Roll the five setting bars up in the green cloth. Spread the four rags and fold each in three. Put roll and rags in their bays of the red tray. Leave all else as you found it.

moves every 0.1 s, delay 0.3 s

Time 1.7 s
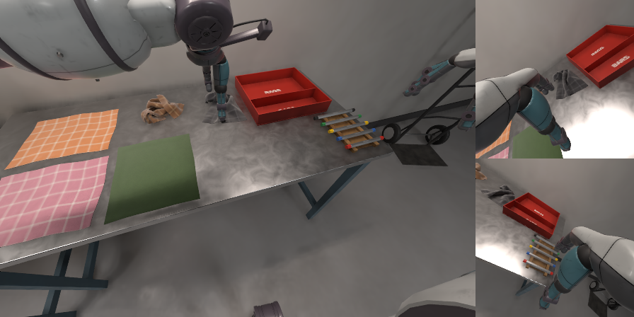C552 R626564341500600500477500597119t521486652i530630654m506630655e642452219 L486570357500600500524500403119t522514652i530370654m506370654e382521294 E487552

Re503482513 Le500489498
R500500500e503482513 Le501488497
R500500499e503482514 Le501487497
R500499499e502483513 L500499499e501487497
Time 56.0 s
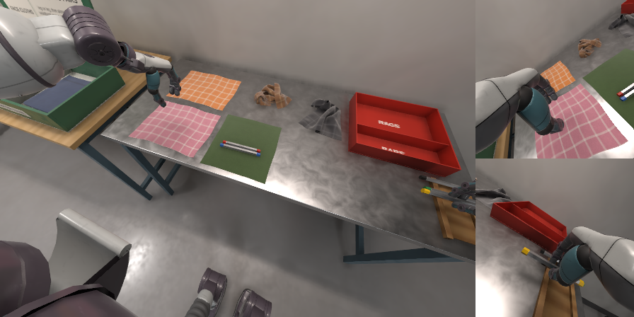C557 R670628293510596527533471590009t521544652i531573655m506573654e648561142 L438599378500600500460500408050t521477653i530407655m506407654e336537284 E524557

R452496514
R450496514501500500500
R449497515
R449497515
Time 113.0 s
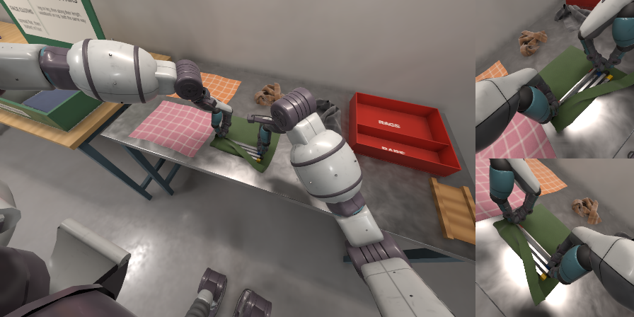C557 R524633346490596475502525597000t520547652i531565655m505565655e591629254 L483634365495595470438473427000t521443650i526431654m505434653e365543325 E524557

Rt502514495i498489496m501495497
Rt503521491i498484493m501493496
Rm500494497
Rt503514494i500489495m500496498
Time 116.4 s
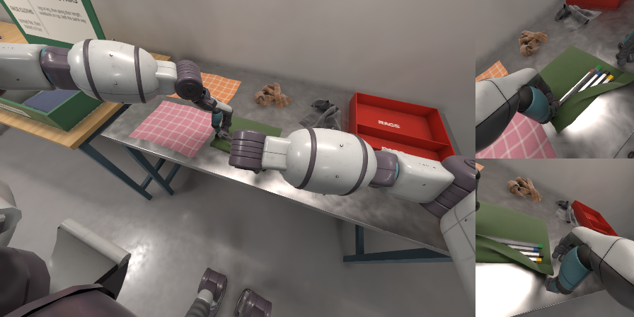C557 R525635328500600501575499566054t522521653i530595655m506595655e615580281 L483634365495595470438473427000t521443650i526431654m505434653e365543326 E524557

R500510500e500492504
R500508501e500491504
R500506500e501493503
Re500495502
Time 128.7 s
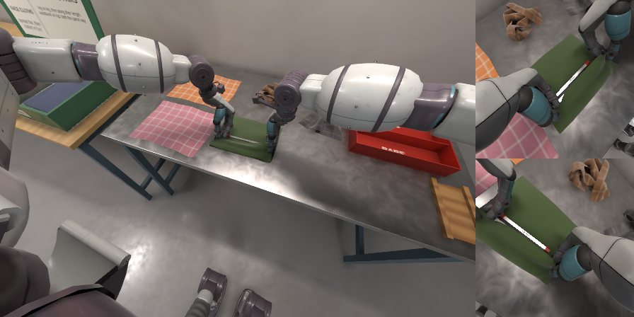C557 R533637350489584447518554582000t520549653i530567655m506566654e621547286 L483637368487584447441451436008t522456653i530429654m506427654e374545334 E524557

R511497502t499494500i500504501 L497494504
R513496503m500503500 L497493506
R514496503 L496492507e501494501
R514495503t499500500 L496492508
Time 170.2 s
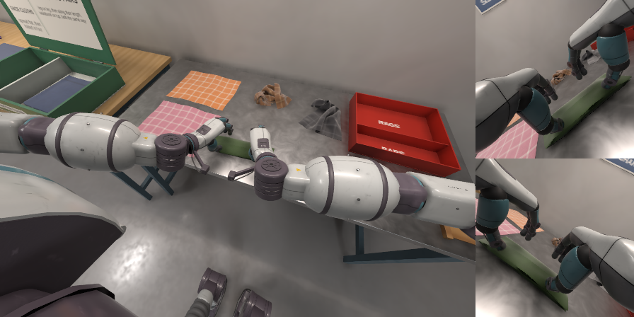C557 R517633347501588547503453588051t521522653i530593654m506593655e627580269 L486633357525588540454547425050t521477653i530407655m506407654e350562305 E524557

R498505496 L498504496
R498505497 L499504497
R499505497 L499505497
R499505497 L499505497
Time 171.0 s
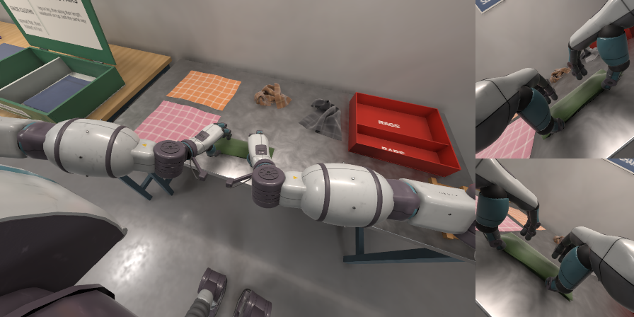C557 R516637344501588547503453588051t521522653i530593654m506593655e626584267 L484637353525588540454547425050t521477653i530407655m506407654e349562304 E524557

R497501494 L497501494
R497501493 L497501493
R497501493 L497501493
R497501494 L497501494
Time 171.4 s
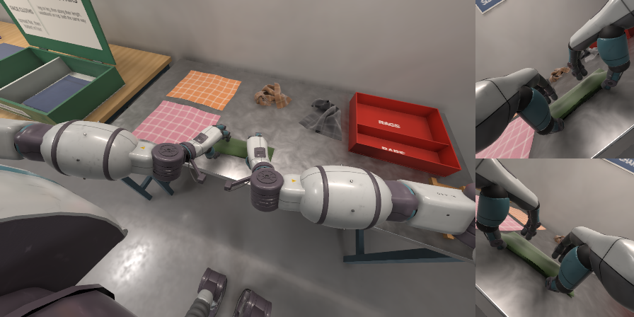C557 R515637342501588547503453588051t521522653i530593654m506593655e626584268 L484637351525588540453547425050t521477653i530407655m506407654e349562303 E524557

R497501494 L497501494
R497500494 L497501495
R498500495e499499502 L498500495
R498497496 L498496495
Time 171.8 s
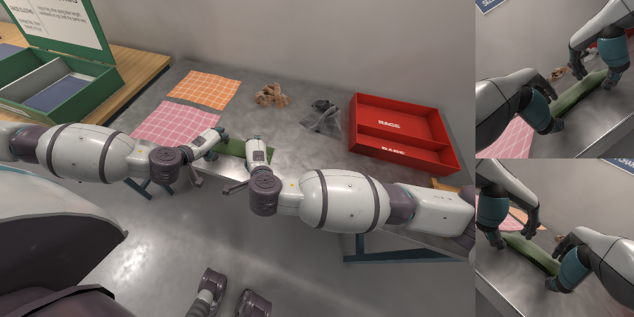C557 R514638339501588547503453588051t521522653i530593654m506593655e625586267 L482637348525588540453547425050t521477653i530407655m506407654e348561302 E524557

R498492496 L498493496
R499487496 L498489497
R499485497 L499486497
R499486498e501492504 L499487498
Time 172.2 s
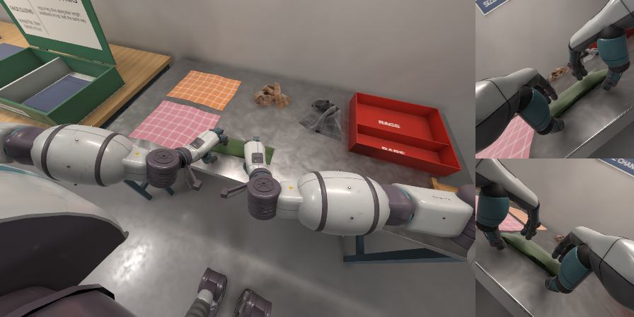C557 R513637337501588547503453588051t521522653i530593654m506593655e625586267 L481636346525588540453547425050t521477653i530407655m506407654e347560301 E524557

R499489498e500493504 L500492499
R500494499
hold
hold
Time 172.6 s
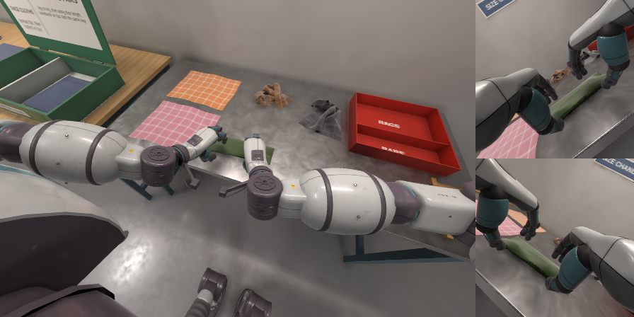C557 R512632336501588547503453588051t521522653i530593654m506593655e625585268 L481632345525588540453547425050t521477653i530407655m506407654e346557300 E524557

L500499500
R500500501 L500499501
R500498504499500500500 L502498504499500500500
R501497508498500500500 L504496507498500501500
R503496512497500500500 L507494510497501502500
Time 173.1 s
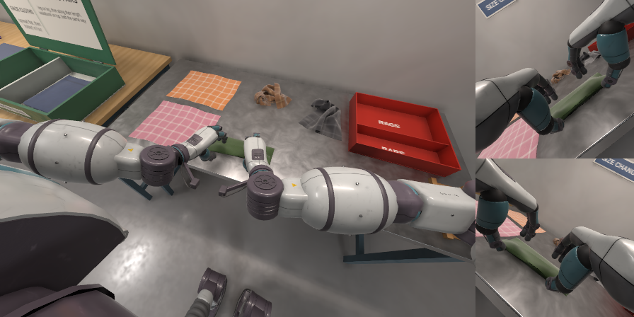C557 R512630335501588547503453588051t521522653i530593654m506593655e625584269 L481631345525588540453547425050t521477653i530407655m506407654e346557300 E524557

R504496514496500500500e502488505 L508494511497501502500e506499509
R505495515496499500500e503487505 L508494513497500502500
R505497515497499500500e503490503 L508495514
R506499515e503493501 L508498515
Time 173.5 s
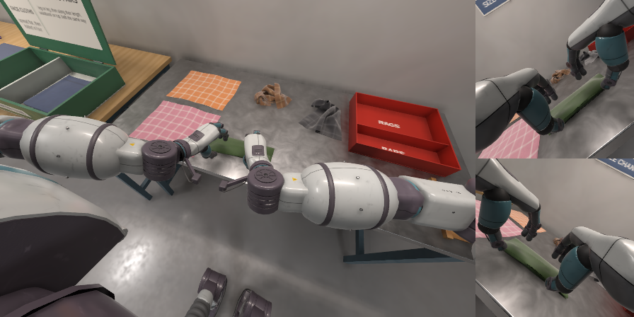C557 R513629338501590544503456590051t521522653i530593654m506593655e625582270 L482630347524590537453544424050t521477653i530407655m506407654e346557301 E524557

R507499516e503494500 L507499516
R508501516e503495499 L507501517
R508502517e502496499 L507501516
R506502514e501497500 L507502514
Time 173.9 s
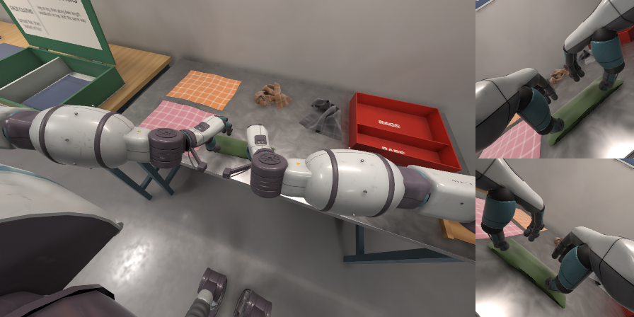C557 R515628344501591540503459591051t521522653i530593654m506593655e626578271 L486628353522591535452541423050t521477653i530407655m506407654e349558305 E524557

R505503511e501498500 L505503511
R503504506 L503504507500500500500
R502505504 L501506504
R501508502 L501509502
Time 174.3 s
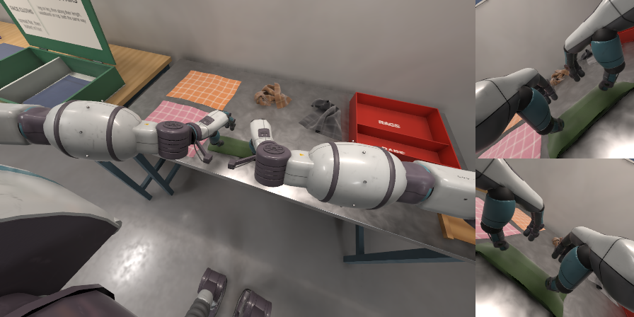C557 R518628351501591540503460591051t521522653i530593654m506593655e627576271 L489628360522591535452541423050t521477653i530407655m506407654e352560308 E524557

R500509502 L501509502
R500508501 L501508501
R500506501 L501507501
R501504500 L500504500
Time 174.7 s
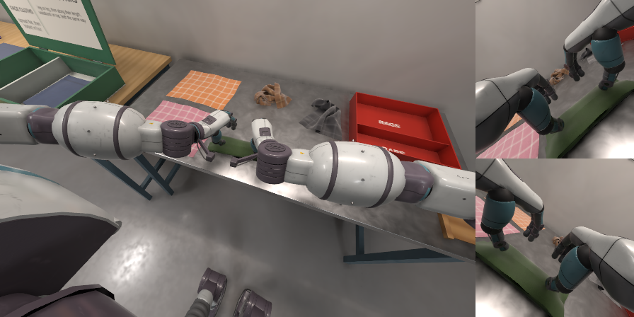C557 R519630353501591541503459591051t521522653i530593654m506593655e627576271 L489631362522591535452541423050t521477653i530407655m506407654e353562309 E524557

hold
hold
hold
hold
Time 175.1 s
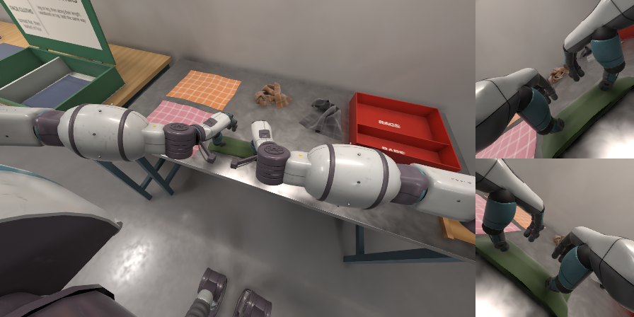C557 R519633354501591541503459591051t521522653i530593654m506593655e627578270 L490633362522591535452541423050t521477653i530407655m506407654e354564309 E524557

hold
hold
hold
hold
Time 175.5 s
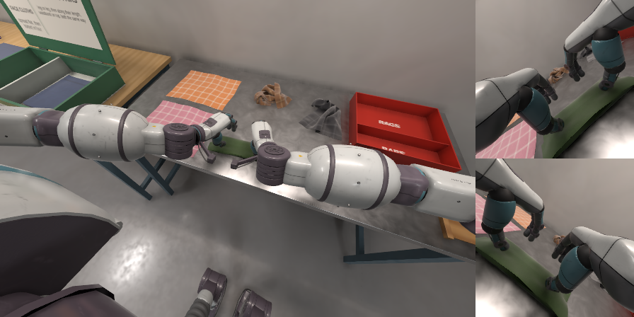C557 R519633353501591541503459591051t521522653i530593654m506593655e627578270 L490633362522591535452541423050t521477653i530407655m506407654e354564309 E524557

hold
hold
hold
hold
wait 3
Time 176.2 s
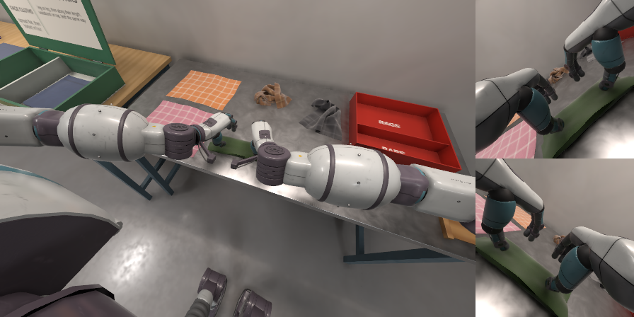C557 R519633353501591541503459591051t521522653i530593654m506593655e627578270 L490633362522591535452541423050t521477653i530407655m506407654e354564309 E524557

hold
hold
hold
hold
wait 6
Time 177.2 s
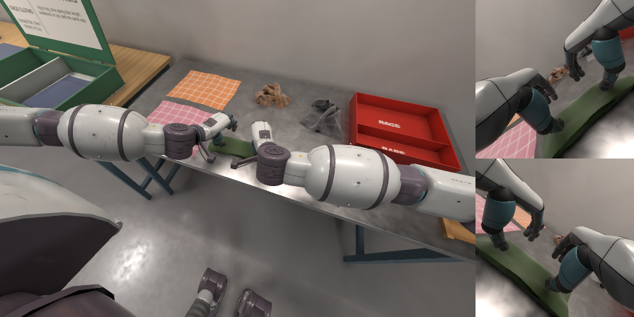C557 R519633353501591541503459591051t521522653i530593654m506593655e627578270 L490633362522591535452541423050t521477653i530407655m506407654e354564309 E524557

hold
hold
hold
hold
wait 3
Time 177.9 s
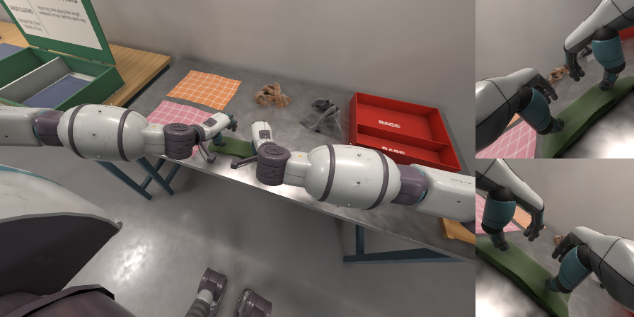C557 R519633353501591541503459591051t521522653i530593654m506593655e627578270 L490633362522591535452541423050t521477653i530407655m506407654e354564309 E524557

hold
hold
hold
hold
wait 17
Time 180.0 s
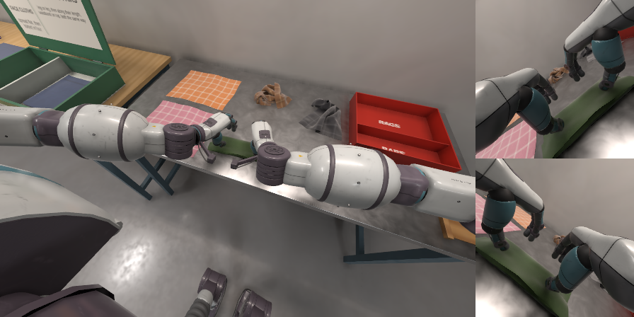C557 R519633353501591541503459591051t521522653i530593654m506593655e627578270 L490633362522591535452541423050t521477653i530407655m506407654e354564309 E524557

R500501500 L500501500
R499502500 L500502500
R499503500
R500503500 L500502499
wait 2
L500501501t500502500
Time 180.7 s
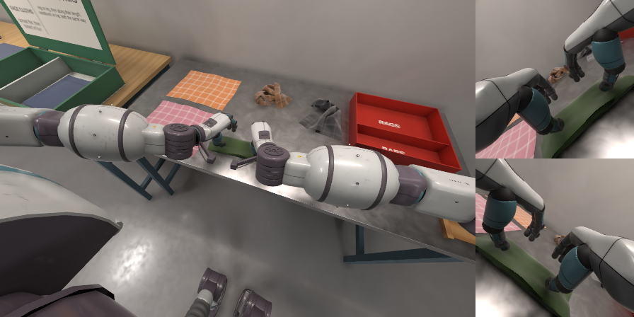C557 R519634353501591541503459591050t521522653i530593654m506593655e627579270 L490634362522591535452541423050t521477653i530407655m506407654e354564309 E524557

hold
Lt500503500
hold
hold
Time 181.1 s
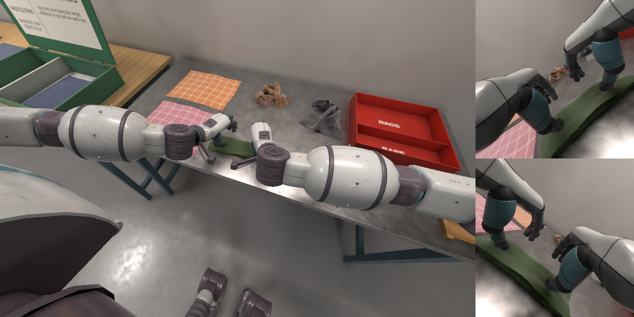C557 R519634353501591541503459591050t521523653i530593654m506593655e627579270 L490634362522591535452541423049t521476653i530407655m506407654e354564309 E524557

hold
Lt500503501
hold
hold
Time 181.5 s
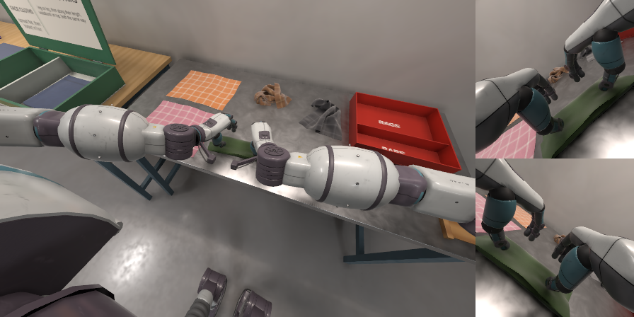C557 R519634353501591540503460591050t521523653i530593654m506593655e627579270 L490634362522591535452541423049t521476653i530407655m506407654e354564309 E524557

hold
Rt500499500
Lt501504500
hold
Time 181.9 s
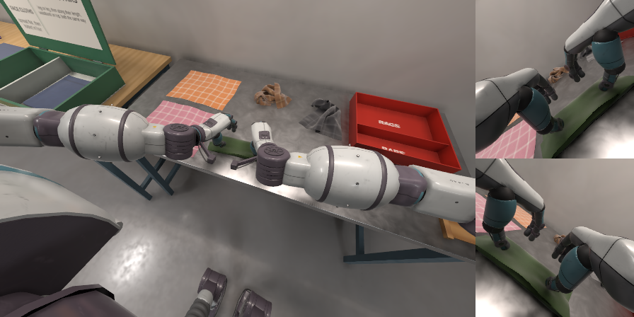C557 R519634353501591540503460591050t521523653i530593654m506593655e627579270 L490634362522591535452541423050t521476653i530407655m506407654e354564309 E524557

hold
Rt500498500 Lt500504500
hold
hold
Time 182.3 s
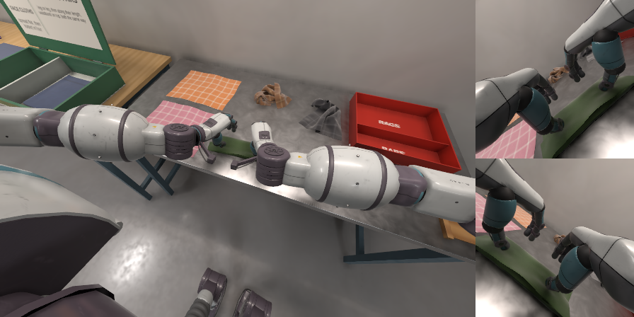C557 R519634353501591540503460591050t521523653i530593654m506593655e627579270 L490634362522591535452541423050t522477653i530407655m506407654e354564309 E524557

hold
hold
hold
hold
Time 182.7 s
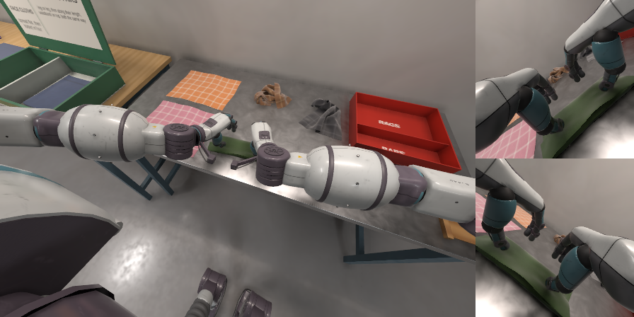C557 R519634353501591540503460591050t522523653i530593654m506593655e627579270 L490634362522591535452541423051t522477653i530407655m506407654e354564309 E524557

Rt499499500
Lt500503501
hold
hold
Rt500498501
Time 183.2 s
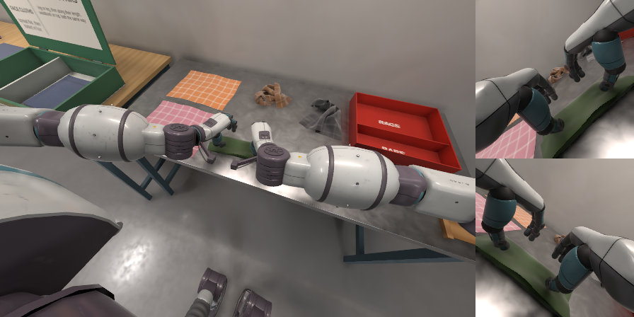C557 R519634353501591540503459591050t521523653i530593654m506593655e627579270 L490634362522591535452541423051t522478653i530407655m506407654e354564309 E524557

hold
hold
R500501500
hold
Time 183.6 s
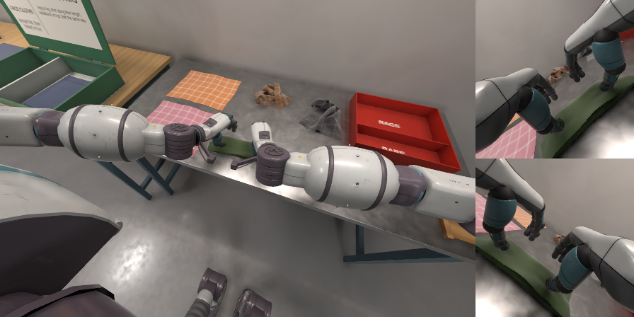C557 R519634353501591541503459591050t521523653i530593654m506593655e627579270 L490634362522591535452541423050t522477654i530407655m506407654e354564309 E524557

hold
hold
Lt499503500
Rt500498500
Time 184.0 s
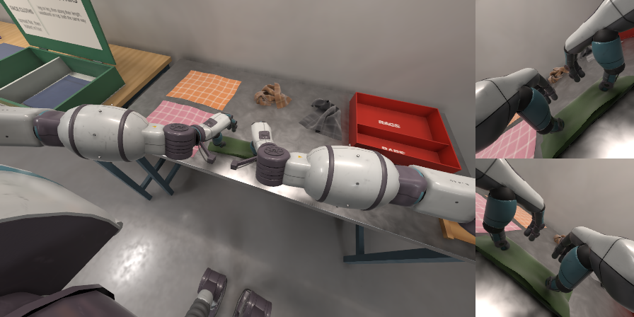C557 R519634353501591541503459591050t521523654i530593654m506593655e627579270 L490634362522591535452541423050t522477654i530407655m506407654e354564309 E524557

hold
hold
Rt499498499 Lt500504500
hold
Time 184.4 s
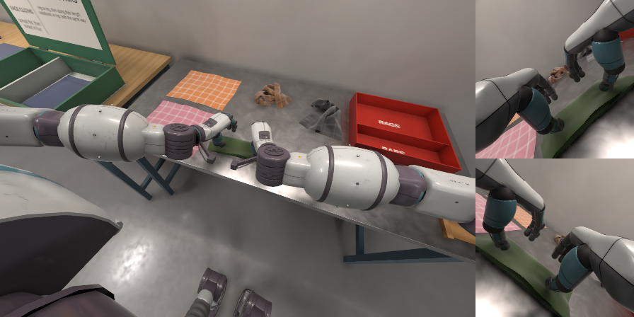C557 R519634353501591541503459591050t521523654i530593654m506593655e627579270 L490634362522591535452541423050t521477653i530407655m506407654e354564309 E524557

hold
Rt500498500
Lt500503500
hold
hold
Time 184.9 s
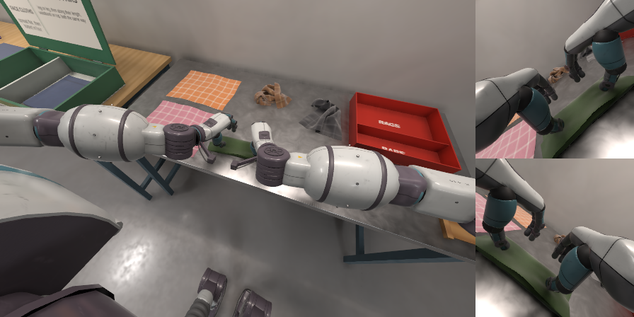C557 R519634353501591541503459591050t521523653i530593654m506593655e627579270 L490634362522591535452541423050t521477653i530407655m506407654e354564309 E524557

Rt500498501
hold
hold
hold
hold
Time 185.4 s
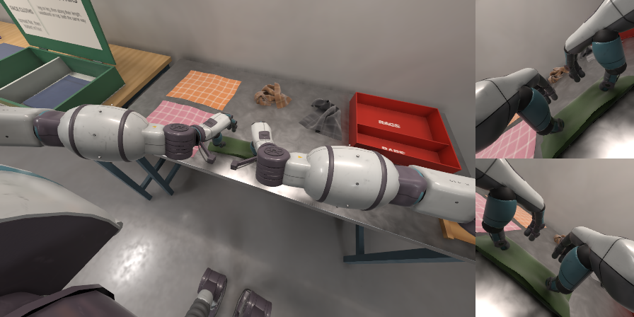C557 R519634353501591541503459591050t521523653i530593654m506593655e627579270 L490634362522591535452541423050t521477653i530407655m506407654e354564309 E524557

hold
hold
hold
hold
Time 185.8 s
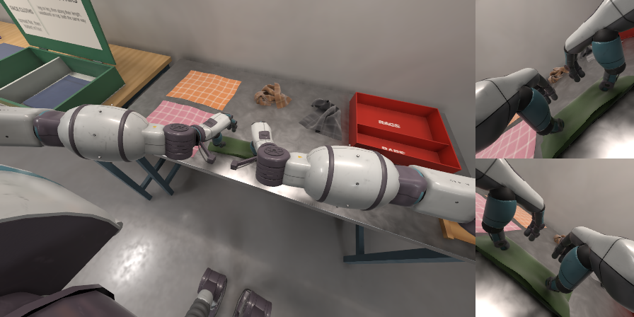C557 R519634353501591541503459591050t521523653i530593654m506593655e627579270 L490634362522591535452541423050t521477653i530407655m506407654e354564309 E524557

R499501500 L499502499
R499501499 L499502498
R499501497e499499501 L499501497
R499501496e499499501 L498501497
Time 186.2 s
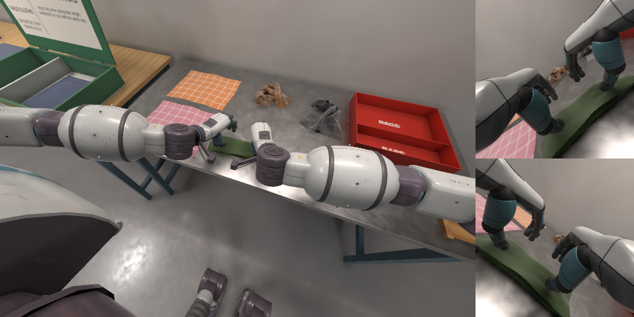C557 R519634353501591541503459591050t521523653i530593654m506593655e627579270 L490634362522591535452541423050t521477653i530407655m506407654e354564309 E524557

R498501496e499500501 L498502496
R497502496 L498502496
R497502496 L498502495
R498502495 L498502495
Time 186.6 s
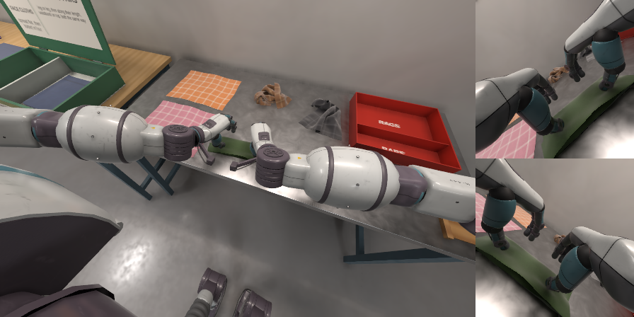C557 R518634352501591541503459591050t521523653i530593654m506593655e627579270 L489634361522591535452541423050t522477653i530407655m506407654e353564309 E524557

R498502495t501497500 L497502495t500504501
R497502495 L497503496
R497502495t501496500 L498503496
R497503496 L498504495t499505501
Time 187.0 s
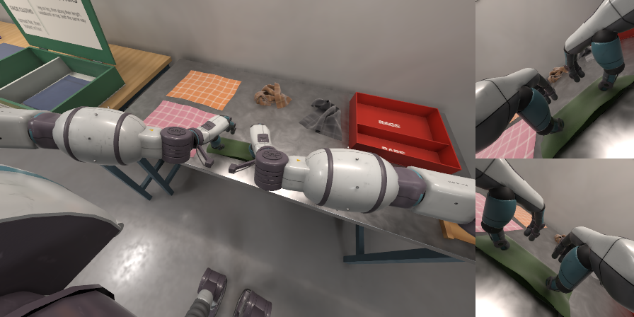C557 R518634350501591540503460591049t521524653i530593654m506593655e627579270 L488634359522591535452541423050t521477653i530407655m506407654e353563308 E524557

R498504496t501495501 L497504495
R498504495 L497505495t500507501
R498505495t501493501 L497506496t500509501
R497506495 L497507496t500510501
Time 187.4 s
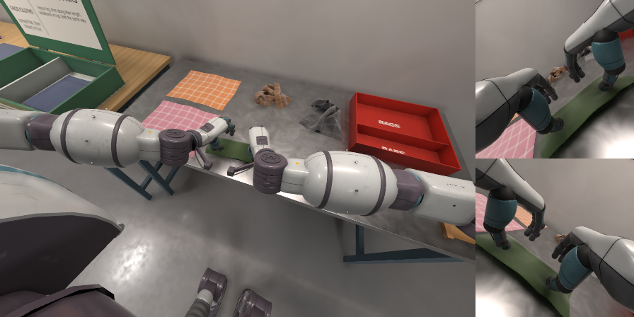C557 R517635348501591541503459591048t521525653i530593654m506593655e626580270 L488634357522591535452541423047t521474653i530407655m506407654e352563307 E524557

R497507496t501491501e497502501 L497508496t500512501
R497508496t501489501 L497509496t501513501
R498509497t501487501 L498510497t501515501
R498510497t502486501 L498511497t501517501
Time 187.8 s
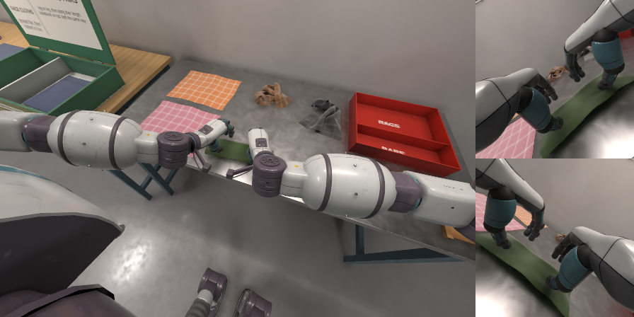C557 R516635347501591541503459591045t521528653i530593654m506593655e626582270 L487635356522591535452541423045t521472653i530407655m506407654e351562306 E524557

R498510497t502484502 L498511497t501520501
R497510496t502481502 L498511497t502522502
R497510495t503479502 L498511496t502525502
R497511495t503477503 L497511496t503527502
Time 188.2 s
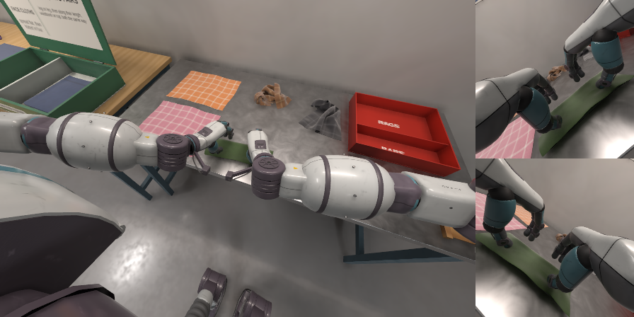C557 R515636346501591541503459591042t520530652i530593654m506593655e626582270 L486635354522591535452541423041t520468652i530407655m506407654e351563306 E524557

R497511495t504475503 L497511495t503529502
R497511495t504473502 L497511494t503531502
R496512494t504471502 L497512494t503532502
R496512494t504470501e496507500 L496513494t504533501
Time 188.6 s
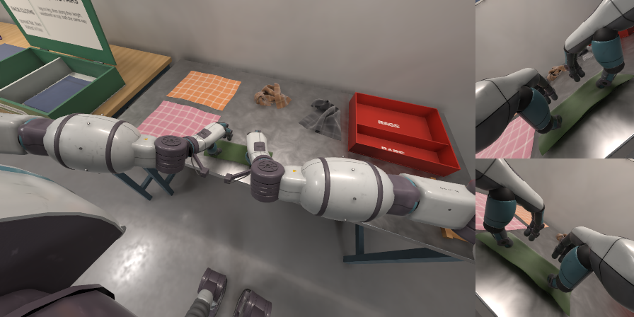C557 R515636344501591541503459591042t520531652i530593654m506593655e626583270 L485636353522591535451541423041t520468651i530407655m506407654e350562306 E524557

R496513494t505469501e496507500 L496513494t504535501
R497513495t505468501e496508499 L496513495t504536501
R497513495t505467501e497509497 L497514496t504536501
R498513496t505467500e497508498 L498514497t504536500
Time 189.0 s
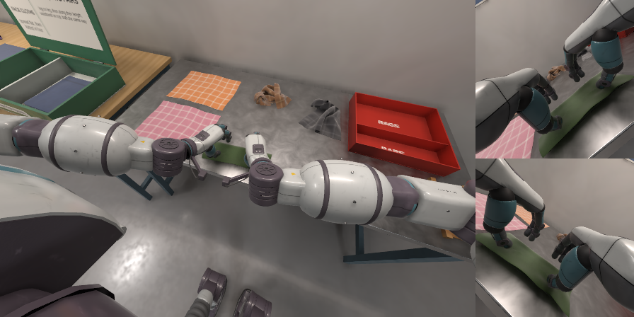C557 R513636341501591540503460591043t521530652i530593654m506593655e625584270 L484635350522591535451541423043t521470652i530407655m506407654e349561305 E524557

R498510498t505466500 L498511498
R498506499t505467499 L498507499t505535499
R499502499t504468499 L499503500
R499500499t503473499 L499501500
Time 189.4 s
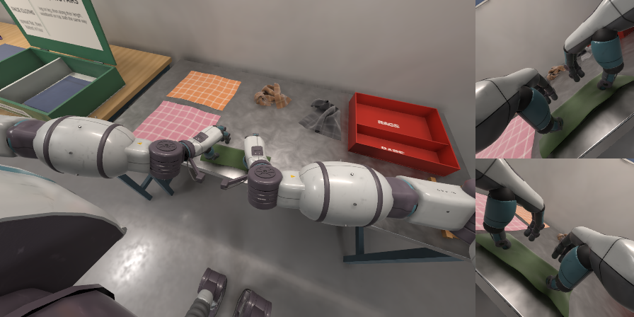C557 R512635339501592540503460591046t521526653i530593654m506593655e625584270 L483635348522591535451541423046t521473653i530407655m506407654e348560304 E524557

R500502500t501481499 L499503500t503521498
Rt500490499 Lt501513499
Rt498497499 Lt499505499
Rt497500499 Lt498501499
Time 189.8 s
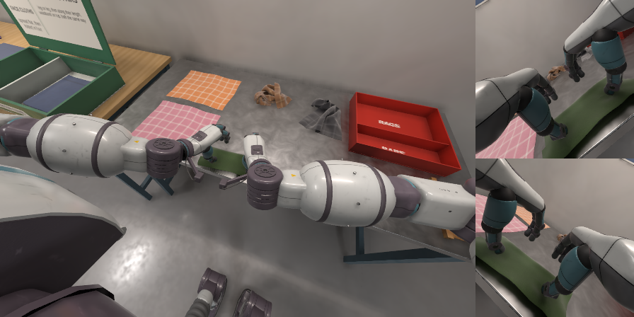C557 R512633338501592540502460592067t525506654i530593654m506593655e625583270 L483632347521592534451540422066t525493653i530407655m506407654e347558303 E524557

Rt497503500 Lt498498499
Rt496506500 Lt497495500
Rt497508500 Lt497492500
Rt497509500 Lt497491500
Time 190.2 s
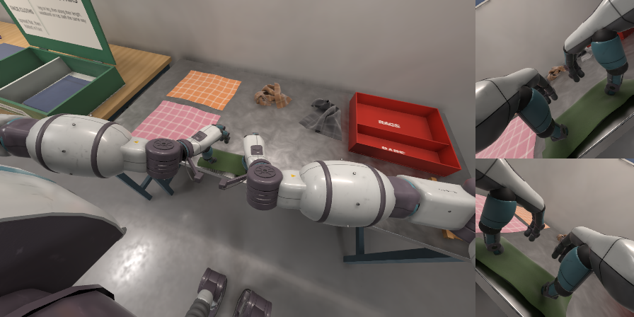C557 R512633338501592540503460592066t525507653i530593654m506593655e625583270 L483633346522592534451540422065t525492652i530407655m506407654e347558303 E524557

Rt498509500 Lt497491500
Rt498508500 Lt498492500
Rt499506500 Lt498494500
Rt500505500 Lt499495500
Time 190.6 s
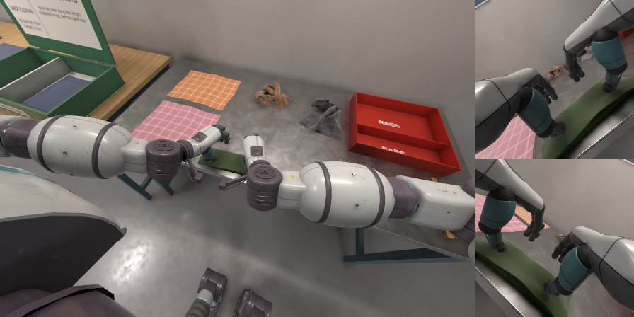C557 R512634338501592540503460592058t522515653i530593654m506593655e625584270 L483633346522592534452540422057t523484652i530407655m506407654e347559302 E524557

hold
R500500500t501501500 Lt500499500
Rt501499500 Lt501502501
hold
